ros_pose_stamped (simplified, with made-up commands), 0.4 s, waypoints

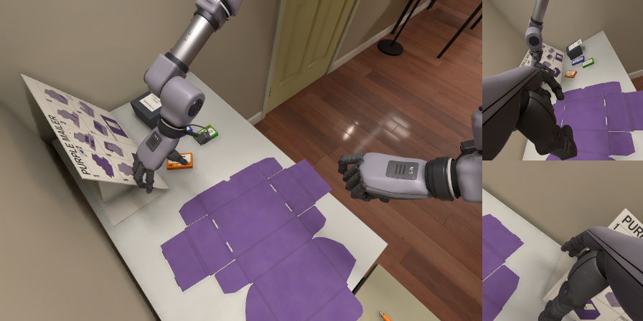R 624 -79 160, 0 0 -100, 100 0 0, 96, tips 15 -12 123, 26 105 124, 5 106 125, -16 106 122, -40 102 103. L 369 278 304, 4 -10 -99, -34 93 -11, 26, tips 15 -18 109, 23 -75 109, 5 -44 74, -11 -40 66, -27 -38 59. Base. Camera 701 271 746, -38 -37 -85, -75 66 4
right_pose: {position: {x: 0.6243, y: -0.0788, z: 0.1601}, orientation: {x: 0.707, y: 0.707, z: -0.001, w: 0.001}}
right_gripper: {position: 0.0960}
right_thumb: {thumb_x: 0.0150, thumb_y: -0.0120, thumb_z: 0.1231}
right_index: {index_x: 0.0259, index_y: 0.1054, index_z: 0.1244}
right_middle: {middle_x: 0.0050, middle_y: 0.1063, middle_z: 0.1253}
right_ring: {ring_x: -0.0161, ring_y: 0.1062, ring_z: 0.1217}
right_little: {little_x: -0.0397, little_y: 0.1020, little_z: 0.1032}
left_pose: {position: {x: 0.3686, y: 0.2781, z: 0.3041}, orientation: {x: -0.176, y: 0.983, z: -0.052, w: 0.009}}
left_gripper: {position: 0.0261}
left_thumb: {thumb_x: 0.0152, thumb_y: -0.0180, thumb_z: 0.1087}
left_index: {index_x: 0.0235, index_y: -0.0748, index_z: 0.1094}
left_middle: {middle_x: 0.0050, middle_y: -0.0435, middle_z: 0.0740}
left_ring: {ring_x: -0.0113, ring_y: -0.0402, ring_z: 0.0659}
left_little: {little_x: -0.0271, little_y: -0.0377, little_z: 0.0594}
base: {forward: 0.0000, left: 0.0000, turn_left: 0.000}

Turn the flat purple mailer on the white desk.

right_pose: {position: {x: 0.6249, y: -0.0753, z: 0.1603}, orientation: {x: 0.707, y: 0.707, z: 0.000, w: 0.000}}
left_pose: {position: {x: 0.3685, y: 0.2810, z: 0.3061}, orientation: {x: -0.176, y: 0.983, z: -0.051, w: 0.009}}
left_gripper: {position: 0.0266}
left_index: {index_x: 0.0234, index_y: -0.0750, index_z: 0.1095}
left_middle: {middle_x: 0.0050, middle_y: -0.0435, middle_z: 0.0734}
left_ring: {ring_x: -0.0114, ring_y: -0.0395, ring_z: 0.0660}
left_little: {little_x: -0.0271, little_y: -0.0370, little_z: 0.0595}
base: {forward: 0.0229, left: 0.0842, turn_left: 0.000}
